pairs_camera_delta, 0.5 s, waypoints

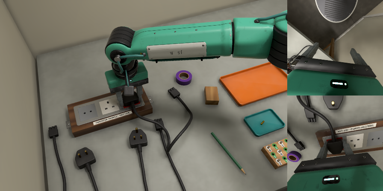R -42 10 742, 5 63 77, -94 28 -17, 49. L 96 320 276, 5 64 77, -54 67 -52, 110. Camera 623, -5 -63 -77

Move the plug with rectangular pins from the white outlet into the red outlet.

R: position x=-1 y=-2 z=-3 rotation rx=-0.1 ry=+0.1 rz=-0.3 grip=-15 | L: position x=-1 y=-1 z=+1
